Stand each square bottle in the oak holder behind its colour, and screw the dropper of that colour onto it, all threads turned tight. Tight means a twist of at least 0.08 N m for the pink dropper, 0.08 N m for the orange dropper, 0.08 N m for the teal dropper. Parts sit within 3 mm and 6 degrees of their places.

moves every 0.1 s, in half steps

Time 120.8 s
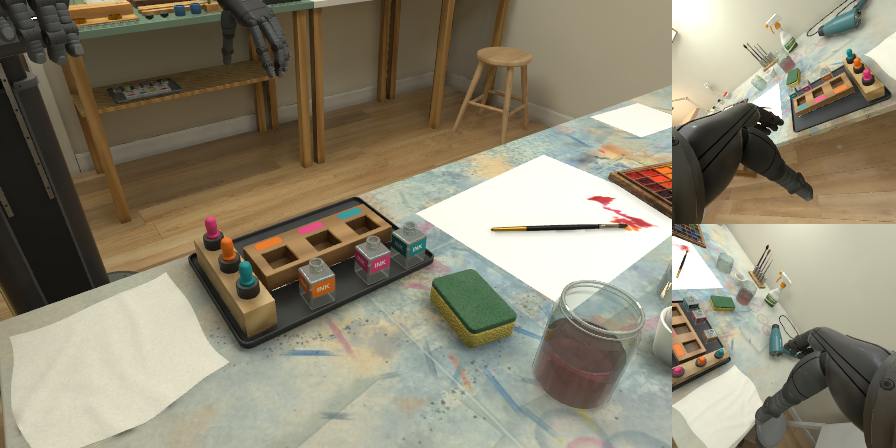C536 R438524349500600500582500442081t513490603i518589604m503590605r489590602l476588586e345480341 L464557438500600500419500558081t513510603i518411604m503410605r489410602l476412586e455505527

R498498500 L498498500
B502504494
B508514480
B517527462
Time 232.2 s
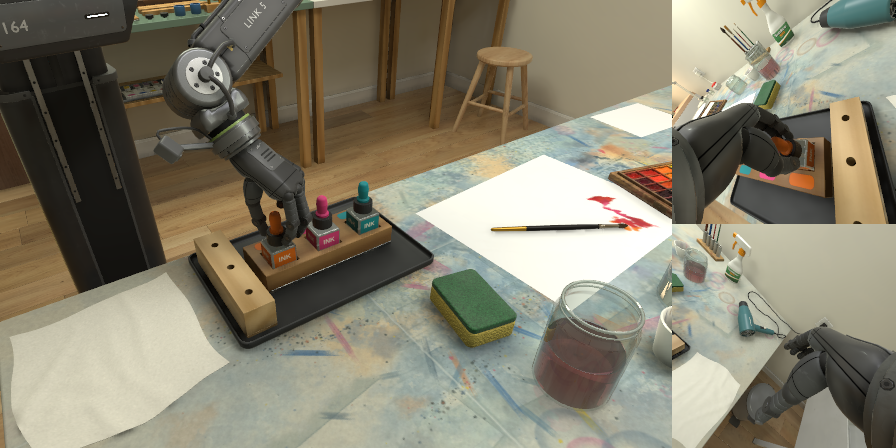C536 R424524328500600501564500423081t513490603i518589604m503590605r489590602l476588586e333483353 L479591374500600500410499544022t512479605i520444606m506445605r492466555l482467550e488513446

L500500504500636500500t502479493i498509497m499510496l501500498e542472576
L500500506498616500500r500500498
L500498504498588500500t501480493i499511497m500510496r500500498l501499498
L500498502498564500500r500500498e513498529
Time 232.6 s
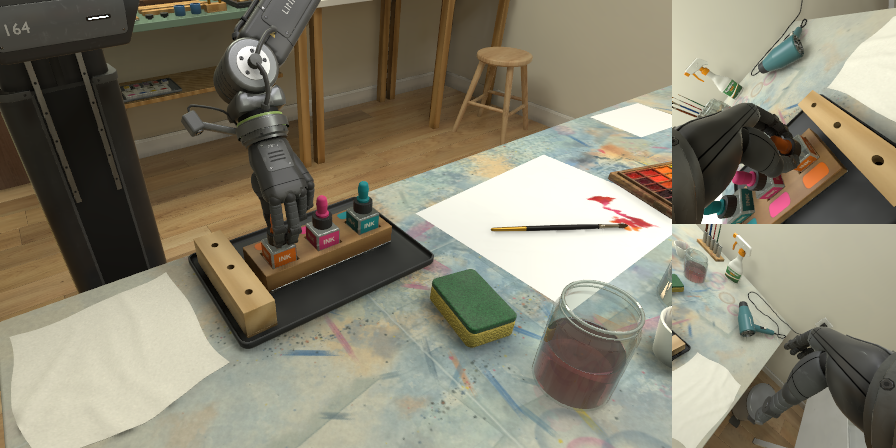C536 R424524328500600500564500423081t513490603i518589604m503590605r489590602l476588586e333483353 L479592375500600501452499587019t514477604i520444605m505446605r492466553l483467548e493509457

L498496502498552500500t500481494r500500498l500500498e511506523
L498498502500548500500e509512518
L498498502500546500500t498481494r500500498l500500498
L498498502500536500500e504506510
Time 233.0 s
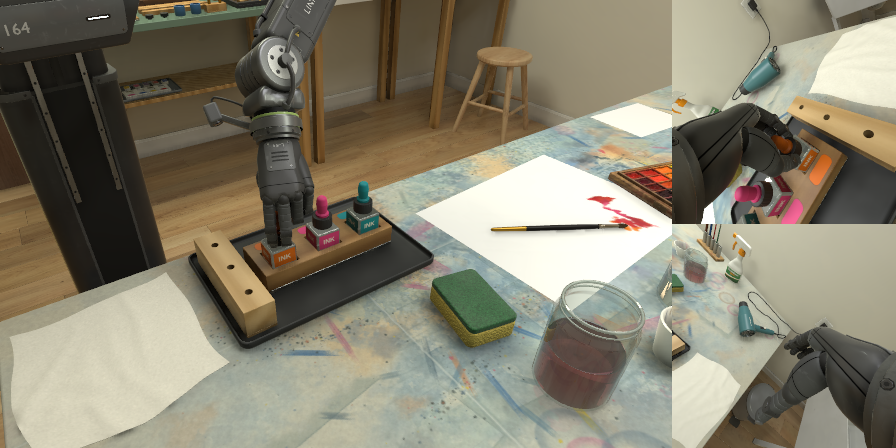C536 R424524328500600500564500423081t513490603i518589604m503590605r489590602l476588586e333483353 L479592375500600501483500599019t515477604i520444605m505446605r492466550l482467546e495510460

L498498502500528500500
L498498502500520500500r500499498l500499498
L498498502500518500500e500502500
L498498502500516500500t496481493
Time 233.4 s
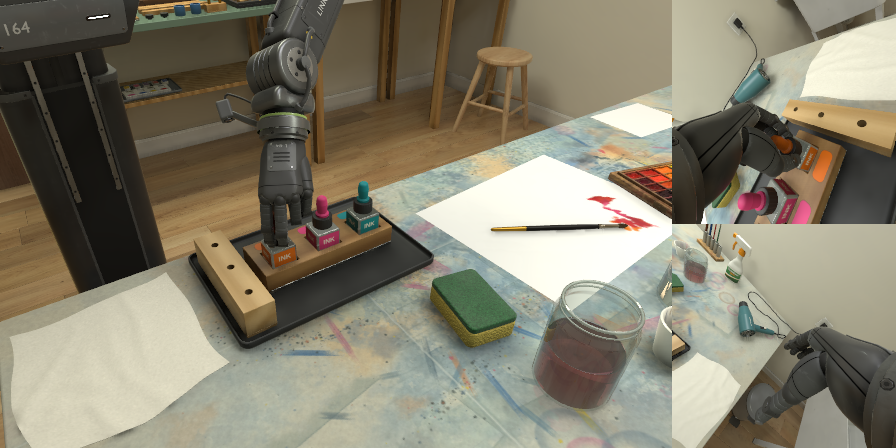C536 R424524328500600500564500423081t513490603i518589604m503590605r489590602l476588586e333483353 L479592375500600500497500600019t516477604i520444605m505446605r492465548l482466543e495510461

L498498502500516500500
L498498504500516500500t495481493r500499499e502508504
L498498502500516500500
L498498502500516500500
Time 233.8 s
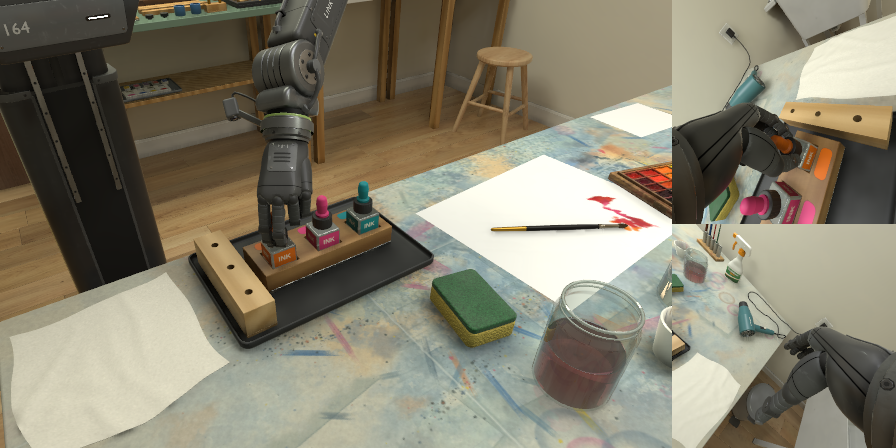C536 R424524328500600500564500423081t513490603i518589604m503590605r489590602l476588586e333483353 L479592375500600500506500600019t515477604i520444605m505446605r492464547l482465543e495511462

L498498504500516500500
L496498504500516500500t494481493m501509497
L498498502500496500500
hold
